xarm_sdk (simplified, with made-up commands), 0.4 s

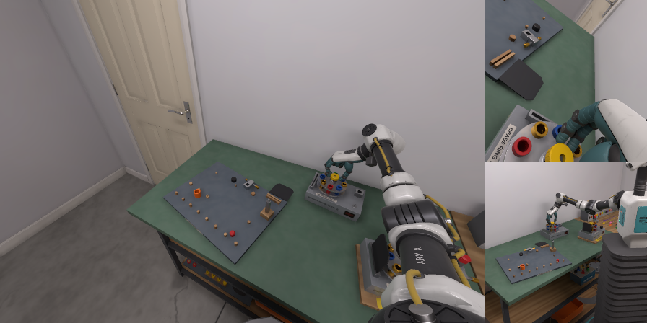R 464 -612 991, 0 1 -100, 88 48 0, 30, tips 16 24 124, 24 69 125, 6 68 126, -10 40 66, -21 40 59. Base. Head -22 38. Camera 76 -40 1524, 72 -29 -62, -38 -93 0
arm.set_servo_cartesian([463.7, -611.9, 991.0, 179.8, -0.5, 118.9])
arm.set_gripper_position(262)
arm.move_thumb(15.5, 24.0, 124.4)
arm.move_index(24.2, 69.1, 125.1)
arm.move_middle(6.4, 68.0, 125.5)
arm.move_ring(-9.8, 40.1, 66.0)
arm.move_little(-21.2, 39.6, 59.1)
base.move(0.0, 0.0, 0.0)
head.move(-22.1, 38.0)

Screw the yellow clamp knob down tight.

arm.set_servo_cartesian([462.9, -611.3, 990.1, 180.0, 0.0, 112.9])
arm.set_gripper_position(108)
arm.move_thumb(16.6, 43.6, 118.6)
arm.move_index(22.9, 60.7, 123.1)
arm.move_middle(5.4, 58.4, 122.2)
arm.move_ring(-9.8, 40.1, 63.0)
arm.move_little(-21.2, 39.6, 57.1)
